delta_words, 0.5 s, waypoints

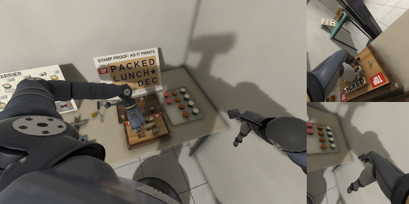R 328 448 209, 0 100 0, 49 0 87, 96, tips 15 -12 123, 21 106 124, 4 106 125, -13 107 122, -28 104 102. L -84 634 308, 17 98 5, -31 0 95, 8, tips 15 -30 124, 15 -61 126, 7 -45 63, -10 -42 56, -22 -42 51. Base. Head 29 52. Camera 709, 0 79 61, 100 0 0

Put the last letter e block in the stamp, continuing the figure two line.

R right 0 L left 4 up 19 away 6 cw 1 tipleft 1 open 5t500502500i499495500m500501505r500502505l500501504 B500500500
